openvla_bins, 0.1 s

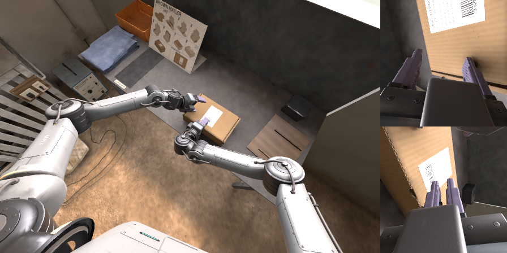R 79 -25 754, 53 -48 69, 28 -67 -68, 13. L 46 -119 801, 64 -2 77, -64 54 54, 70. Base. Camera 1625, 0 -36 -93

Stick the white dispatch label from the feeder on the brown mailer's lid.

133 122 129 117 121 131 25 128 128 128 128 128 128 193 128 128 128
